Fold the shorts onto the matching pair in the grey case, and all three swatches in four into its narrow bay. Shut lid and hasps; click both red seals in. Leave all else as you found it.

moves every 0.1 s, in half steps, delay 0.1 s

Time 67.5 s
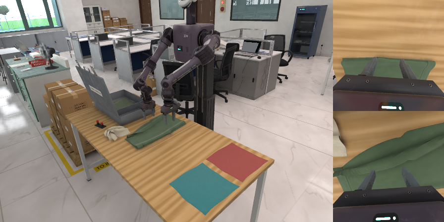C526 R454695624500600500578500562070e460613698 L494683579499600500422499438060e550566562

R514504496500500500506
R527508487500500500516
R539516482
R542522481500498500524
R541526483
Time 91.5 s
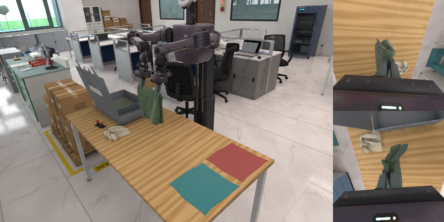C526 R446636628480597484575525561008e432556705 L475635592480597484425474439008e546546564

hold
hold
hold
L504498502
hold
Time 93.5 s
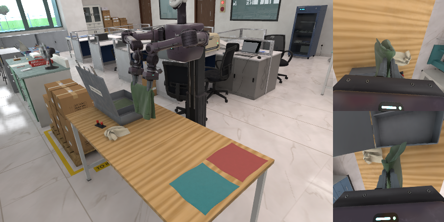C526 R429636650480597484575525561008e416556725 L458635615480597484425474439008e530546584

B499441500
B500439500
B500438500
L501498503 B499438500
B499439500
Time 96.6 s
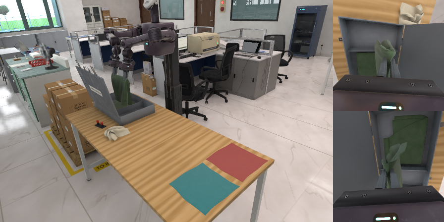C526 R377636716480597484575525561008e363556793 L406636681480597484425474439008e478546652

R476498528e496476529 L476498528e463486519
R464498542e495468543 L465498540e448478529
R456498549e497462548 L457496547e440488536
R454498548e499468549 L454498548e443500535
R459498544e499484549 L458498541
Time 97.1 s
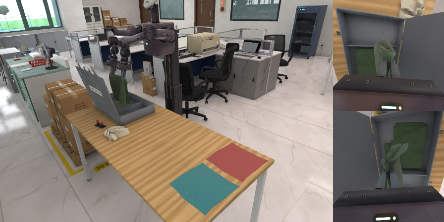C526 R370636723480597484575525561008e362549802 L399636688480597483425474439008e468543658

R463500535e499498540 L462498534
R466500530e499506536 L466500530
R467498523e500504530 L469500524
R469500520499502502500e501502523 L470500518
R473500513 L473500513
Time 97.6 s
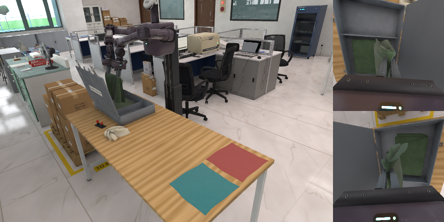C526 R359636733480597484575525561008e362548814 L388636698480597483425474439008e456544666

R475500509 L476500507
R478502502500500500500 L479502500
R481506497 L482506495
R486518493501500498500 L484518492500500500500
R490530490 L488532489503500499500
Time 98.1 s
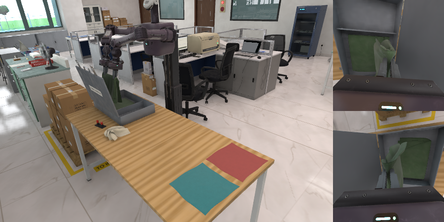C526 R351637735480597484575526561008e363548817 L380637699480597483425474439008e451546671

R489542487503500499500 L491542486503500499500
R488546484503500499500 L490546485501500498500
R486542484 L486542484501500498500
R484534483501500498500 L483534482503500499500
R481528481 L482528479
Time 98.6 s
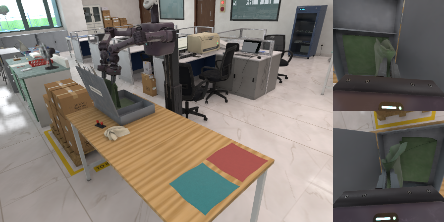C526 R347649731482597486576523561008e362554810 L375649696483597485425477438008e448553673

R477522479501500498500 L479524480501500498500
R479516480 L479516480
R483510484 L483510484
R493504492 L494504490
hold
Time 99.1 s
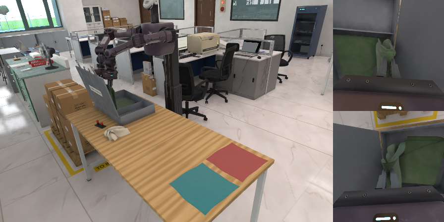C526 R340655726484598486576521562008e362557803 L369655690484598486424479438008e445558677

hold
hold
hold
hold
R503498499 L504498497
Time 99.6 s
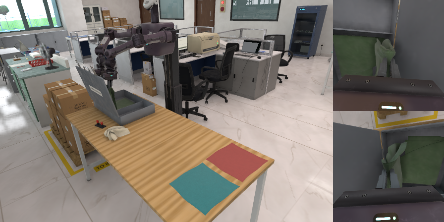C526 R340656725484598486576521561008e362557802 L369655690484598486424479438008e445558677

R504498497 L505498496
hold
hold
hold
hold
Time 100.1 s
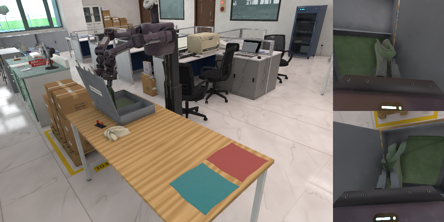C526 R340656725484598486576521562008e362557802 L369656689484598486424479438008e445558677

hold
hold
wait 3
R507502508 L509502509
R511506517502500501500 L514508516
R515512526 L518514525
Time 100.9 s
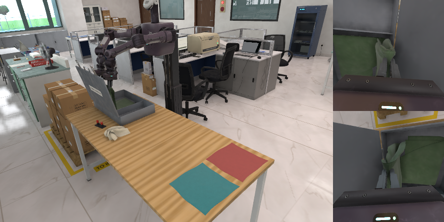C526 R340656726484598486576521562008e362558803 L369656691484598486424479438008e445558677

R521516529 L523518530502500501500
R525520529 L527520530
R525520525 L527520526
R526524523 L527524521
R527524521 L528526519
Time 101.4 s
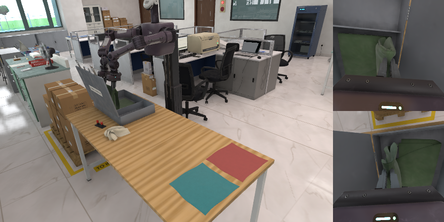C526 R346662733484598487576521562008e362560808 L375662698483598487424479438008e446561676

R529524522499500502500 L528524519499500502500
R529526522 L530524520
R529526522499500502500 L532526521
R528524519499500502500 L530526520497502501500
R528524519499500502500 L528526519
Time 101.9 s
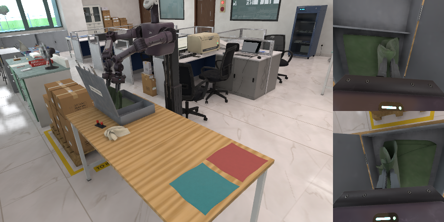C526 R353670739483598486576522561008e362563813 L382670704483598486424478438008e447566675

R526526519e500506504 L528526519499500502500
R527526521499500502500 L528524519
R528524519498500504500 L528526519498500504500
R529526522 L528526519
R527526521499500502500 L528526519499500502500
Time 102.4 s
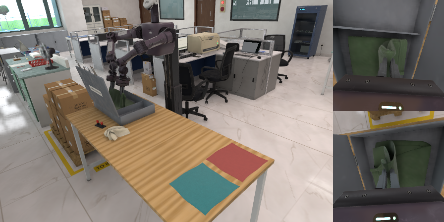C526 R360677745481597485575524561008e363566816 L389677709481597485425476439008e448571676

R525526520 L526526519499500502500e498516508
R525526520499500502500 L528526519499500502500e497516510
R525526520498500504500 L527526521499500502500e496516512
R528526519 L528526519
R528526519499500502500 L528526519498500504500
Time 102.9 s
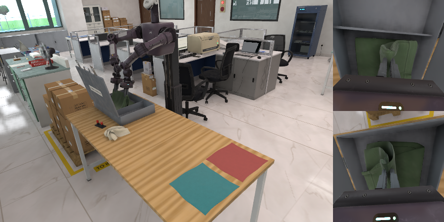C526 R366685750479597484575526561008e364570819 L395685715480597484425474439008e448575677

R528526519 L528526519
R527526521496500503500 L526526519497500501500
R525528520 L526528519497500501500
R524528519 L526528519
R525528518499500502500e509526509 L525528518499500502500
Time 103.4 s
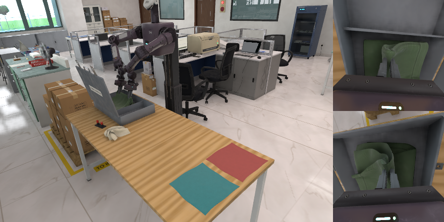C526 R373693756478596482575528560008e365575821 L402693720478596482425472440008e448581680

R523530517e510528510 L523530517
R523532517499500502500 L524532515498500504500
R521532516498498504500 L524532515
R521532516e508524502 L521532516
R517526511499500502500e510526507 L517526511
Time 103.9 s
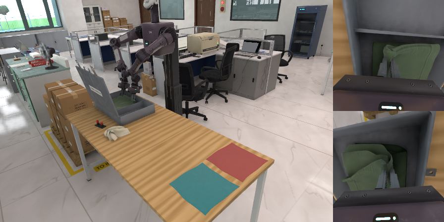C526 R379702760476595481574530561008e367581823 L408702725477595481426470440008e449588683

R511520508e510520507 L512520507499500502500
R506510506 L509510505e507514504
Le504508500
hold
hold
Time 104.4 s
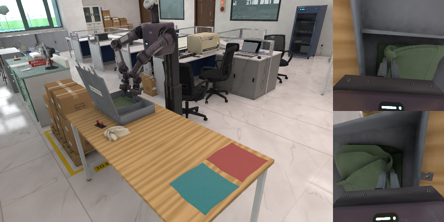C526 R381706762476595481574531560008e369585824 L410706726476595481426469440008e450592685

R504498502500500500514 L503498499500500500514
R504498500 L503500499
R506498501499500502530 L503500499500500500530
R506496501 L504496500
R506492501500500500532 L504492500500500500512
R503490499501500498500 L503492499501500498500
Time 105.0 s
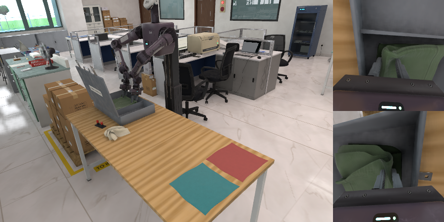C526 R381706762476595481573531560025e369585824 L410706726476595481426469440038e450592685

R503488499502500496500 L502490501504500497500
R503482499503500495500 L502482501505500496500
R504476500506500494500 L504474502506500494500
R504466500507500490500 L504466500506500492500
R502456501510500490508 L503456499507500490508
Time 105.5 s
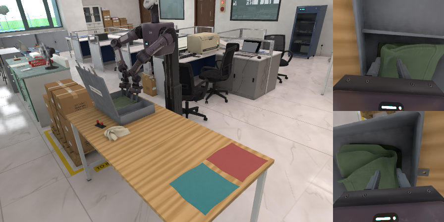C526 R381702762479596483575527561042e368583826 L410702727480597484425474439042e450590683

R500444500509500491500 L501444498508500489500
R499434497509500491500 L499434497510500490500
R493426492510500490500e488464493 L493428492509498491500e499456477
R487422486508500489500e489462487 L487424486507500490500
R483422482508500489500e490466485 L483420482508500489500
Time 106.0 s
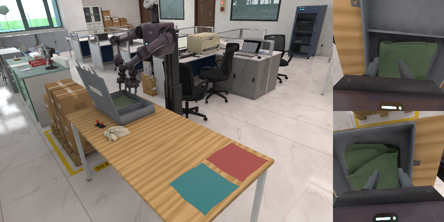C526 R380686761489599491577514563050e366576827 L409686726489599492423486437050e451581676

R479422480510500490500e489468483 L477422479508500489500
R475428478510500490500e489468474 L475430478508500489500
R477442479509500491500 L479442480507500490500
R486458484506500494500 L485458485506500494500
R492472489 L491472491
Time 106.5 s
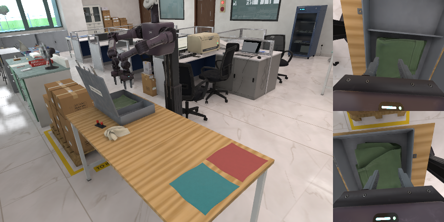C526 R374667756499600499577501563050e364567823 L402667720499600499422499437050e450569672

R499486497 L498484495
hold
hold
hold
hold
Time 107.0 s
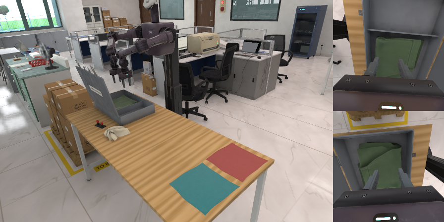C526 R372663755500600500577500563050e363565822 L401663719500600500422500437050e451567671

R503498499
B500502500
B501505501
B502510502
B503515502
